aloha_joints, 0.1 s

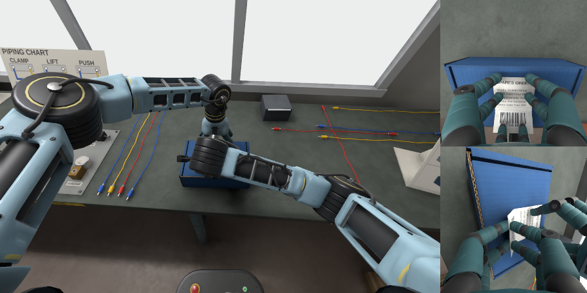R joints 49 11 -69 110 21 -106 76, 451 16 104, 52 -3 -85, 85 -4 52, 0, tips 19 -11 128, 19 2 125, -19 2 125, -19 -10 129. L joints 98 7 -113 67 -74 73 -35, 531 13 93, 0 0 -100, -2 -100 0, 36, tips 18 26 131, 19 -26 131, -19 -26 131, -19 27 131. Torso joints 662. Base. Head 0 51. Camera 129 0 577, 63 0 -77, 0 -100 0
[1.707, 0.114, -1.980, 1.170, -1.283, 1.267, -0.611, 0.32, 0.018, 0.026, 0.131, 0.019, -0.026, 0.131, -0.019, -0.026, 0.131, -0.019, 0.027, 0.131, 0.861, 0.200, -1.213, 1.927, 0.365, -1.857, 1.332, 0.00, 0.019, -0.011, 0.128, 0.019, 0.002, 0.125, -0.019, 0.002, 0.125, -0.019, -0.010, 0.129, 0.662, 0.000, 0.000, 0.000, -0.002, 0.883]

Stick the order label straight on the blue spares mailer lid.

[1.686, 0.109, -1.988, 1.152, -1.288, 1.254, -0.622, 0.35, 0.018, 0.028, 0.132, 0.019, -0.028, 0.132, -0.019, -0.026, 0.131, -0.019, 0.028, 0.131, 0.854, 0.197, -1.214, 1.955, 0.366, -1.883, 1.343, 0.06, 0.019, -0.015, 0.129, 0.019, 0.010, 0.129, -0.019, 0.008, 0.128, -0.019, -0.010, 0.128, 0.662, 0.000, 0.000, 0.000, -0.003, 0.882]
